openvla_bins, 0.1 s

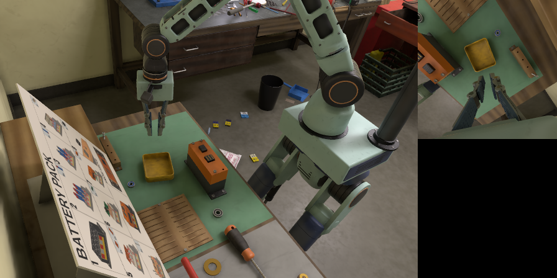R -161 -32 1019, -11 74 67, -99 0 -17, 17. Base. Camera 795, 11 -74 -67

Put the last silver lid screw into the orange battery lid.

115 126 130 133 99 102 31 128 128 128
